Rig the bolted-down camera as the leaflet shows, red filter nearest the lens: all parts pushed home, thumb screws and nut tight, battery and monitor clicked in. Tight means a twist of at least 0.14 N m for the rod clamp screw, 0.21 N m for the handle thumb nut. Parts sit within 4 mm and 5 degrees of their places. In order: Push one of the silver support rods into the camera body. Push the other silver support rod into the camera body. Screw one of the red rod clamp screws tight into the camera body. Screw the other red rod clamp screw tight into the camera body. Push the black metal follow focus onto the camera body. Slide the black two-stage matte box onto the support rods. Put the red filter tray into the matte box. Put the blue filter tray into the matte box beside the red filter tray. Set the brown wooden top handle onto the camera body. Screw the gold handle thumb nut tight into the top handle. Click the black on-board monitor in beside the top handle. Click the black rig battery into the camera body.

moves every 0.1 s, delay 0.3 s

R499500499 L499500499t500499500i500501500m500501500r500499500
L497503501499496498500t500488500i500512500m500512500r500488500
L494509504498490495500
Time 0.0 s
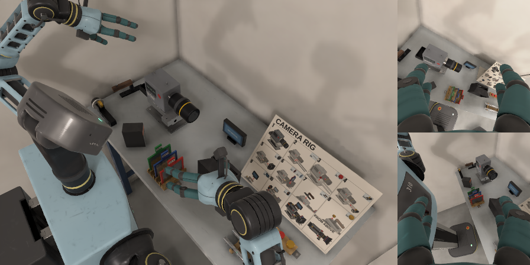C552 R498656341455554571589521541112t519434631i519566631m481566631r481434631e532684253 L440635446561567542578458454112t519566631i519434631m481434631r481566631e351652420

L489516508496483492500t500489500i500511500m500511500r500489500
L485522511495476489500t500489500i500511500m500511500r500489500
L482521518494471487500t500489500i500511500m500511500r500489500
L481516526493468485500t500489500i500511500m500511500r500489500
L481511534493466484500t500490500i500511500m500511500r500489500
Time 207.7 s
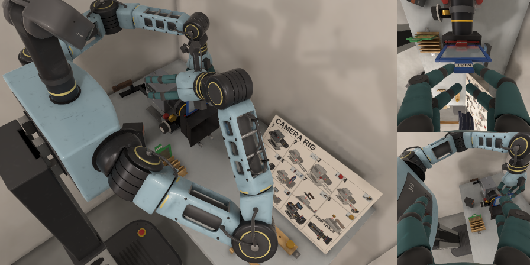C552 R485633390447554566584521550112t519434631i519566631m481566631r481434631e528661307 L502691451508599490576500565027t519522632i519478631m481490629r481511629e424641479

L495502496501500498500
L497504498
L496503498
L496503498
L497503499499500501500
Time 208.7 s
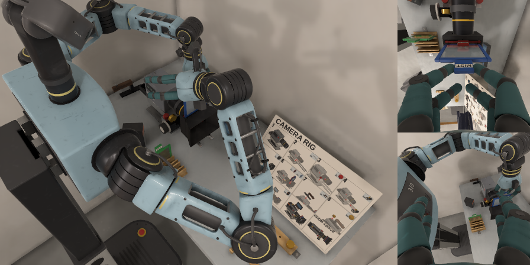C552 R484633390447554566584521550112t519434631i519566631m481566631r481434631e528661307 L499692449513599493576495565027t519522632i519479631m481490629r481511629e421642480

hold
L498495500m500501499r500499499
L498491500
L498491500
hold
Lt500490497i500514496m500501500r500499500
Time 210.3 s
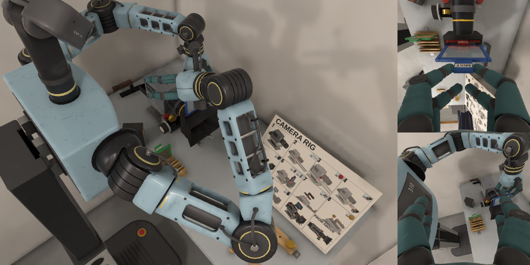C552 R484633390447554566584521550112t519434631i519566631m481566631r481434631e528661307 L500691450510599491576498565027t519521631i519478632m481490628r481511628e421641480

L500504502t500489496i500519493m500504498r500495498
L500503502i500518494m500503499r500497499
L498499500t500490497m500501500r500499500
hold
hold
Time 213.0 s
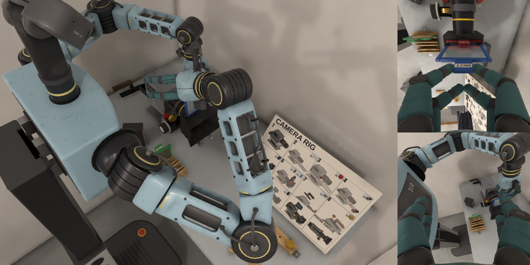C552 R484633390447554566584521550112t519434631i519566631m481566631r481434631e528661307 L499692449513599493576495565027t519521631i519478632m481493627r481508627e421641480

L501503502498500503500
L502504503498500502500
L502505503498500502500
hold
hold
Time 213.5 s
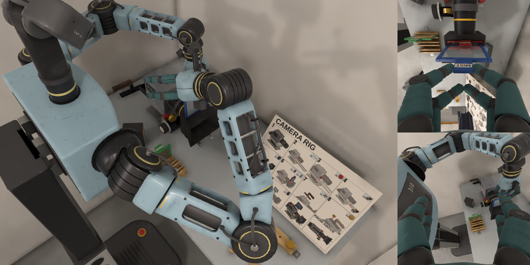C552 R484633390447554566584521550112t519434631i519566631m481566631r481434631e528661307 L499693449511599492576497565027t519521631i519478632m481493627r481508627e421642480

hold
L499507501
L499515501
L499525501
L498531501
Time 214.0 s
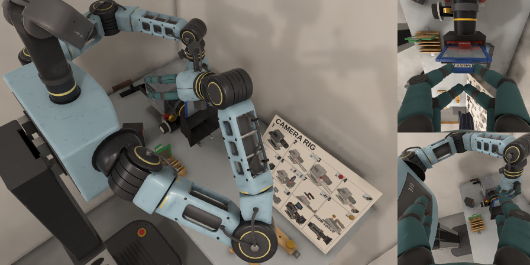C552 R484633390447554566584521550112t519434631i519566631m481566631r481434631e528661307 L500695449509599490576500565027t519521631i519478632m481493627r481508627e422643480

L498535501
L497535500
L498533500
L498529499
L498522500
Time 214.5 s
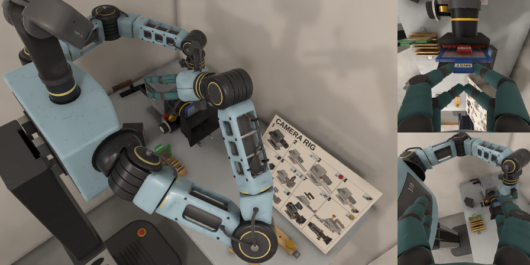C552 R485633390447554566584521550112t519434631i519566631m481566631r481434631e528661307 L500705450509599490576500565027t519521631i519478632m481493627r481508627e422648479

L498517500
L498511500
L498508500
L498505499
L498503499
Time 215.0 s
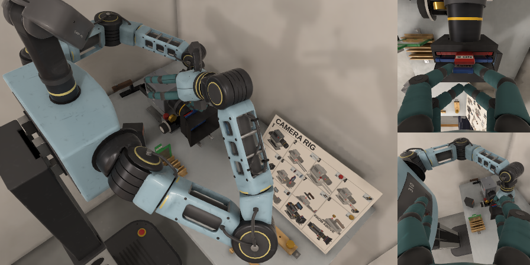C552 R485633390447554566584521550112t519434631i519566631m481566631r481434631e528661307 L500718450509599490576500565027t519521631i519478632m481493627r481508627e423653479

Li501518494
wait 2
L499500500t500495499i500509497
L498499500t500499500i500499500m500499500r500499500
Lt500502500i500498500m500498500r500502500
L498499500t500504500i500496500m500495501r500505501
Lt500510500i500490500m500485502r500516502
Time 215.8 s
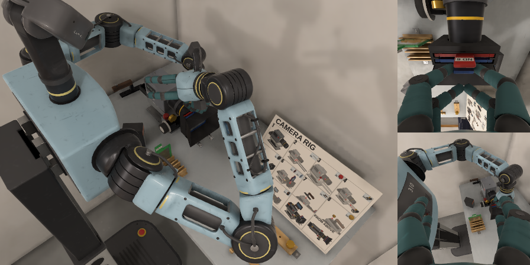C552 R484633390447554566584521550112t519434631i519566631m481566631r481434631e528661307 L500719450509599490576500565028t519522631i519478631m481493627r481508627e423654478

Lt500511499i500491500m500483503r500517503
Lt500505500i500496500m500484503r500516503
Lm500489502r500510502
L498491501t500497500i500505499m500500501r500500501
L497477502t500490498i500516496m500514497r500486497
L488468511500506501500t500496499i500506499m500504499r500495499
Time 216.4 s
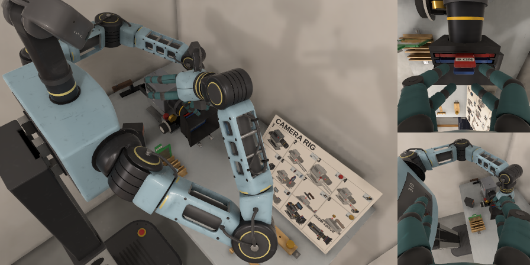C552 R484633390447554566584521550112t519434631i519566631m481566631r481434631e528661307 L500719450509599490576500565047t519532631i519469631m481477630r481523630e423654478

L472469527499516503500t500488497i500516496m500514496r500486496
L457478543499525505500t500502501i500494502m500491502r500508502
L445488554498531506500
L440495560498534507500
L438499562498536508500
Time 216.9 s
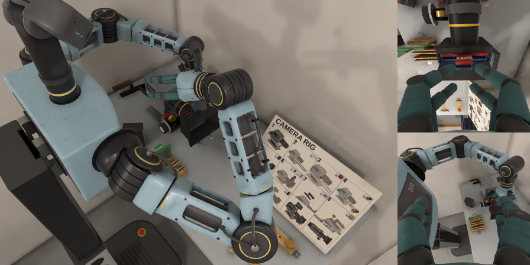C552 R485633390447554566584521550112t519434631i519566631m481566631r481434631e528661307 L497711453507599490580500560029t519524630i519479629m481481629r481518629e419650481

L438500562498537508500i500498500m500498500
L437500561498537508500
L437500560498536508500e466492505
L437500561498536508500
L438503560498536508500
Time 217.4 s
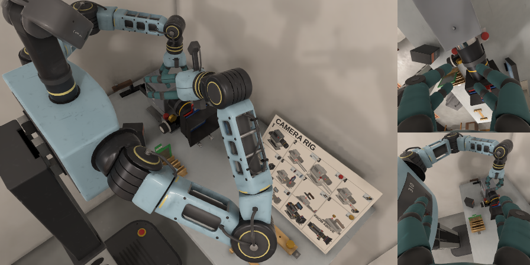C552 R484632390447554566584521550112t519434631i519566631m481566631r481434631e528661307 L473708477493599487598509517037t519527631i519473631m481473631r481526631e401648487

L438508560499536508500
L441521557499534508500
L446536552499532507500
L450550547499529506500
L454559543500527505500
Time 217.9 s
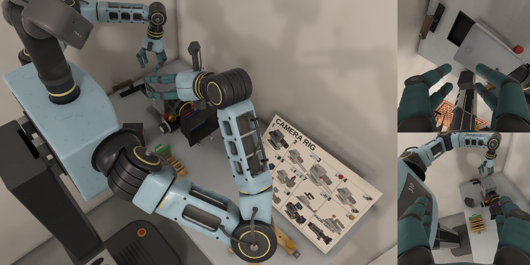C552 R484633390447554566584521550112t519434631i519566631m481566631r481434631e528661307 L450709500479597491594517470038t519527631i519473631m481473631r481526631e386646489

L457563539500524505500
L460564535500522504500
L464560528500517503500
L471554518501511502500
L479540509
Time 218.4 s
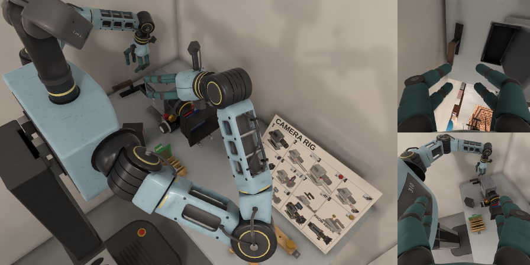C552 R484632390447554566584521550112t519434631i519566631m481566631r481434631e528661307 L428729523468595501569524431038t519527631i519473631m481473631r481526631e381651488

L489523503
hold
L498503499501501500500
hold
hold
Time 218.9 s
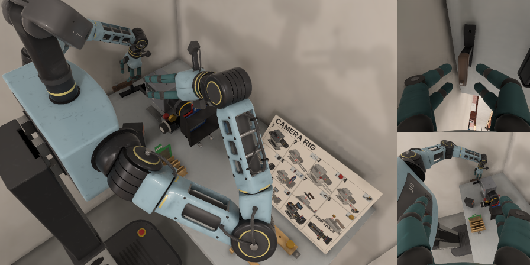C552 R484632391447554566584521550112t519434631i519566631m481566631r481434631e528661307 L417749531465594505557525422038t519527631i519473631m481473631r481526631e383659487

hold
hold
L500499499
L500499498
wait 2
L500499499
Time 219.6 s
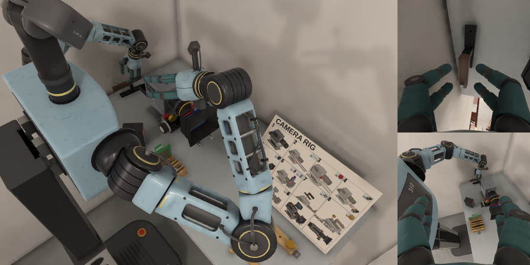C552 R484633390447554566584521550112t519434631i519566631m481566631r481434631e528661307 L416750531465594506556526422038t519527631i519473631m481473631r481526631e383659486

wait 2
L496510500500501499500
L492521501
L489528501
L489528501
L491523501
L493518500
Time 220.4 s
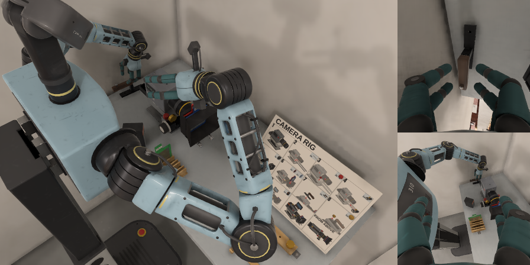C552 R484633390447554566584521550112t519434631i519566631m481566631r481434631e528661307 L416751531466594506556526421038t519527631i519473631m481473631r481526631e384660486

hold
L497504499
L499501499
hold
hold
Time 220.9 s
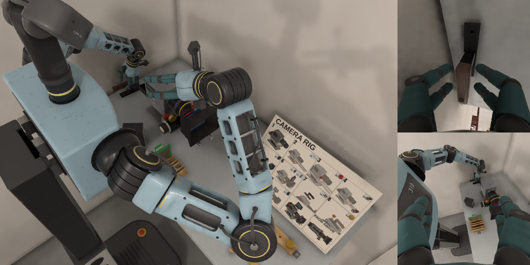C552 R484633390447554566584521550112t519434631i519566631m481566631r481434631e528661307 L412762532466594506556525421038t519527631i519473631m481473631r481526631e386665485

hold
Lt500488500i500512500m500512500r500487500
hold
Lt500488500i500512500m500512500
Lt499500500i500506500m500499500
Lt500489495i500517493m500518493r500483493
Lt500478489i500532482m500533482r500468482
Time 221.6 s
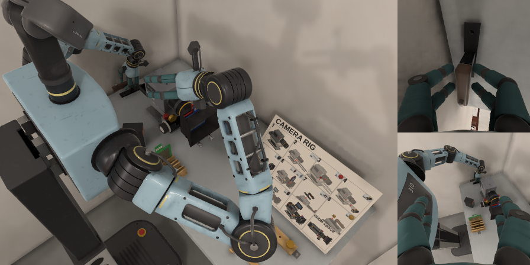C552 R484633390447554566584521550112t519434631i519566631m481566631r481434631e528661307 L412763532466594506556525421029t519522631i519477631m481477631r481522632e387666485

Lt500471484i500541473m500543473r500459472
Lt500471484i500541472m500542472r500459471
hold
hold
L503489498
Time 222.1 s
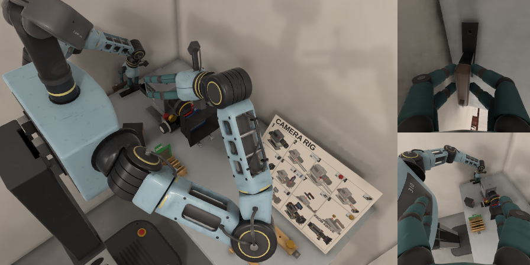C552 R484633390447554566584521550112t519434631i519566631m481566631r481434631e528661307 L412763532466594506556525421018t519517630i519483631m481481631r481516631e387666485

L507477497
L512460495500497500500e491478505
L514445493500494500500e490472507
L516432490500489500500
L517422488500486500500
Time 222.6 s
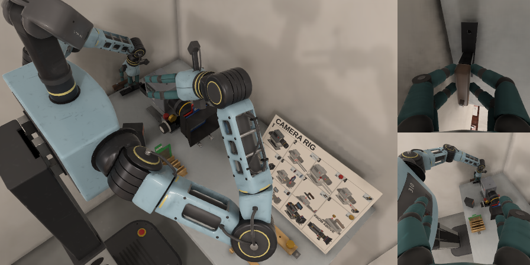C552 R484633391447554566584521550112t519434631i519566631m481566631r481434631e528661307 L414759532466594506556525421017t519517630i519483631m481482631r481516631e385664485

L518417486500483500500
L518415486499482500500
L518415485499481500500
L519417484499479500500
L524429480499474500500
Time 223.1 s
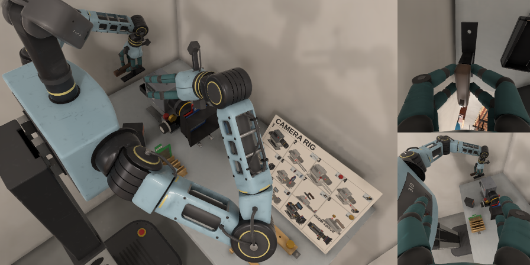C552 R484633390447554566584521550112t519434631i519566631m481566631r481434631e528661307 L420733528467594502567525430017t519517630i519483631m481482631r481516631e379652487

L529445476499469500500
L534466473499465500500
L536483472499463499500
L536493471499462499500
L536497470499462499500e516500501
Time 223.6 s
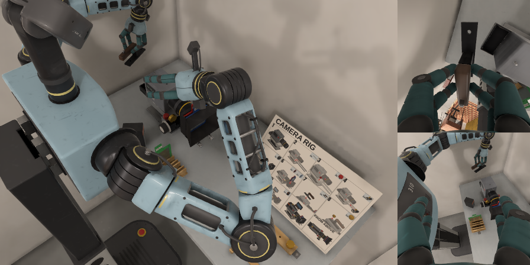C552 R484632390447554566584521550112t519434631i519566631m481566631r481434631e528661307 L429702521469595491586524456017t519517630i519483631m481482631r481516631e380644488

L535498470500461499500e514498501
L535498470500461498500e511500500
L536498470500461498500
L535500470499462498500
L533503472499465498500
